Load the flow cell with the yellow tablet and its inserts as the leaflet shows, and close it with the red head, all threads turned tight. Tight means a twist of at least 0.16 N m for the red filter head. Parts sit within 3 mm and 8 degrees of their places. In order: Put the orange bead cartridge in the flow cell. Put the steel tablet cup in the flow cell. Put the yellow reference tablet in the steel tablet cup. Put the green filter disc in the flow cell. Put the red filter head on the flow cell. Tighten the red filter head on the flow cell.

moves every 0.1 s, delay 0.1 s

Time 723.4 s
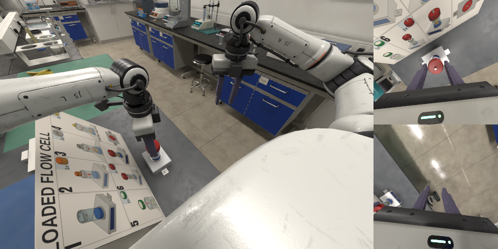C547 R534585359500600500600500496041e597541325 L467603319500600500463500593057e420525262

L500500500500447500500
L500500500500447500500
L500500500500447500500
L500500500500447500500
L500500500500447500500
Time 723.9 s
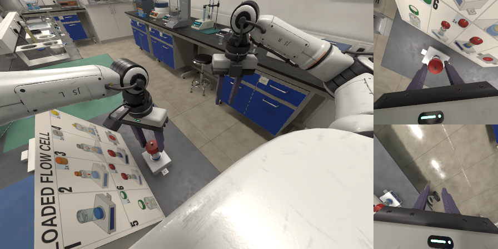C547 R534585359500600500600500496041e597541325 L467603319500600500401500516057e421521262

L500500500500447500500
L500500500500447500500
L501499500500447500500
L500500500500447500500
L500500500500447500500e506488499
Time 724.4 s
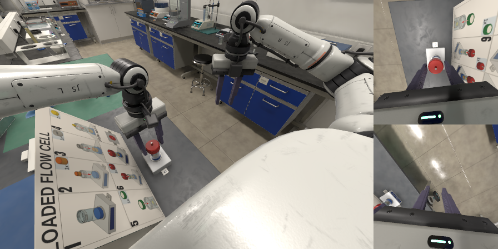C547 R534585359500600500600500496041e597541325 L467603319500600500434500425057e423517261

L500500499500459500500
L500499500500480500500
hold
hold
L500500500500501500483
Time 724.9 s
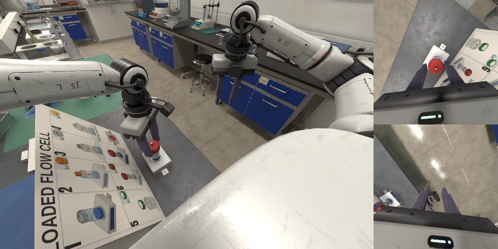C547 R534585359500600500600500496041e597541325 L467603319500600500477500403057e424513261

hold
hold
hold
hold
hold
L500500500500512500500
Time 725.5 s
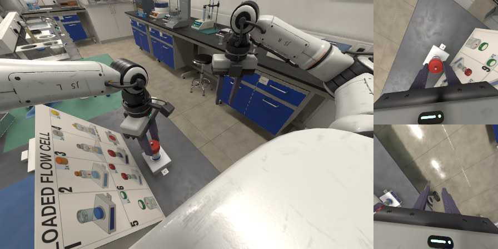C547 R534585359500600500600500496041e597541325 L467603319500600500476500403047e424514261

L500500500500532500490
L500500500500546500500
L500501500500550500500
L500501500500551500500
L500501500500551500500
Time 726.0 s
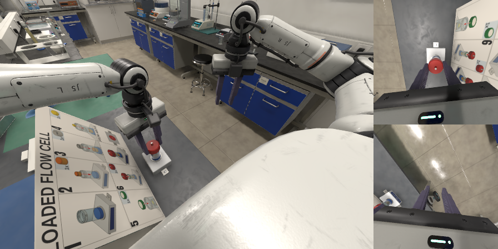C547 R534585359500600500600500496041e597541325 L467603319500600500425500434047e423517261

L500501500500551500500
L500501500500551500500
L500501500500551500500
L500501500500551500500
L500501500500551500500
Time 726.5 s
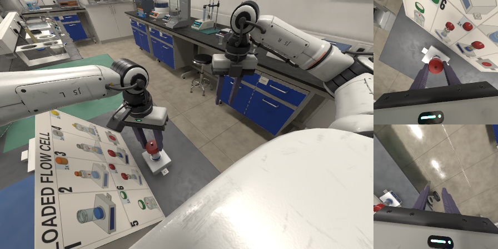C547 R534585359500600500600500496041e597541325 L467603319500600500403500526047e421521262

L500501500500551500500
L499501500500551500500
L499501500500551500500
L499501500500551500500
L499501500500551500500
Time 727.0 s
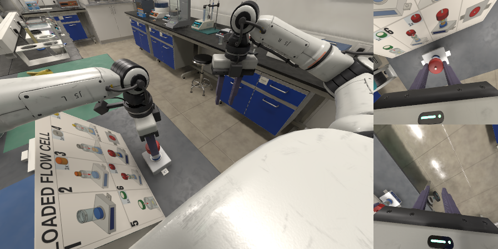C547 R534585359500600500600500496041e597541325 L467603319500600500468500595047e420525262

L499501500500551500500e499502500
L499501500500551500500
L499501501500551500500
L499501501500551500500
L499501501500551500500
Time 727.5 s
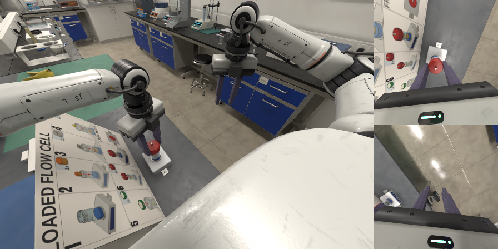C547 R534585359500600500600500496041e597541325 L467604319500600500561500580047e419527262

L499501501500551500500
L500501501500544500500
L500501501500532500500
L500501501500519500500
L500501501500508500500
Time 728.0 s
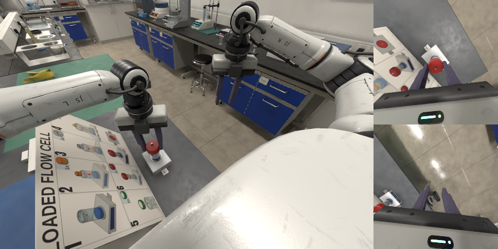C547 R534585359500600500600500496041e597541325 L467604319500600500600500508047e419529262

hold
hold
L500501501500509500500
L500501501500517500500
L500501500500513500500
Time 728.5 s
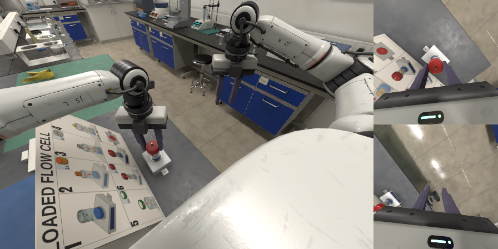C547 R534585359500600500600500496041e597541325 L467604319500600500600500498047e419530262

L500501499500506500500
hold
hold
L500500500500501500515
hold
hold
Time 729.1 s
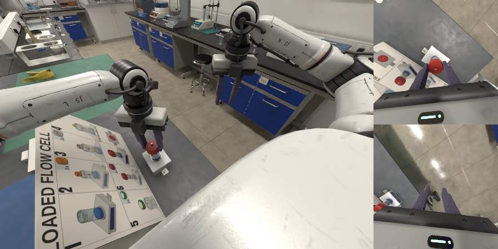C547 R534585359500600500600500496041e597541325 L467604319500600500599500487047e418530262

hold
L500500500500501500500
hold
L500497500500500500513
L500491500
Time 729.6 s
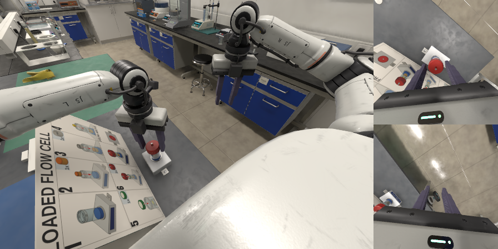C547 R534585359500600500600500496041e597541325 L467604319500600500599500486062e418530262

L500480499
L500469497
L497465490
L494469479
L493476473
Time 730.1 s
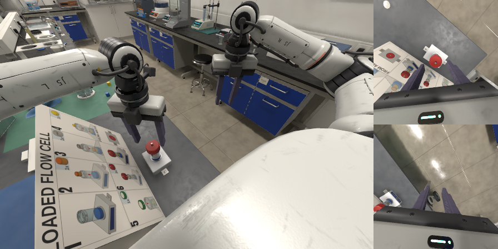C547 R534585359500600500600500496041e597541325 L467591317500600501599500486075e417523260

L493484472
L494490477
L496495485e492493492
L498497492
L499499497
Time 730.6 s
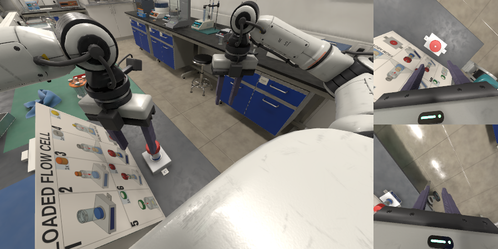C547 R534585359500600500600500496041e597541325 L464583304500600501599500486075e408517253

L500500499
hold
hold
hold
hold
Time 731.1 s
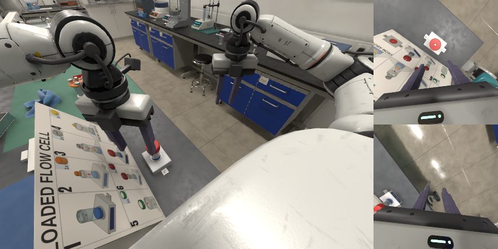C547 R534584359500600500600500496041e597541325 L463582303500600500599500486075e408517253

hold
hold
hold
hold
hold
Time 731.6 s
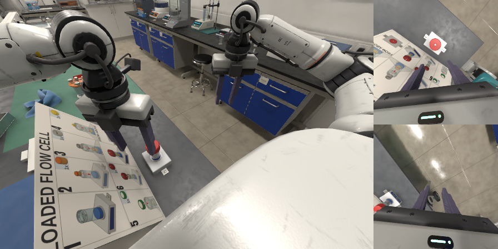C547 R534584359500600500600500496041e597541325 L463582303500600500599500486075e408517253

done
